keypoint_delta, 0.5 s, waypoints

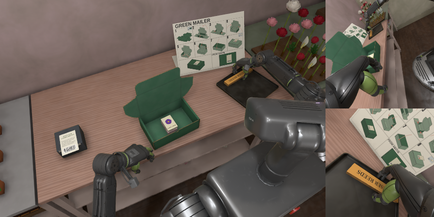R 395 963 950, 2 100 0, -56 1 83, 49, tips 15 15 124, 24 79 125, 6 79 125, -10 40 66, -22 39 59. L -124 847 360, 6 100 4, -67 7 -74, 50, tips 15 -14 124, 24 -79 125, 7 -79 125, -10 -41 66, -21 -39 59. Base. Camera 1806, -5 80 60, 100 6 0

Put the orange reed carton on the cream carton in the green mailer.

R503504496482500528519500472t501511499i500491499m500491499r500500500l501499499 L500500500503500503498500496t500500500i499500500m500500500r500500500l500500500 B500500500
